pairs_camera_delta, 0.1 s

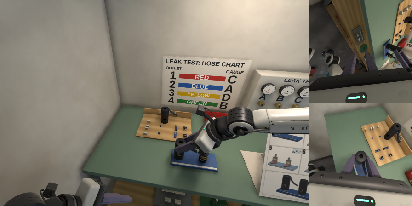R 108 172 578, -47 48 74, 60 -45 66, 41. L -91 316 435, 53 45 72, 32 -89 33, 35. Base. Camera 553, 0 -83 -56

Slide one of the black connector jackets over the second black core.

R: position x=+1 y=+10 z=+6 rotation rx=-1.1 ry=+0.3 rz=-0.4 grip=-10 | L: position x=+0 y=+0 z=+1 rotation rx=-0.1 ry=+0.0 rz=+0.0 | base forward=+0 left=+0 turn_left=+0.0
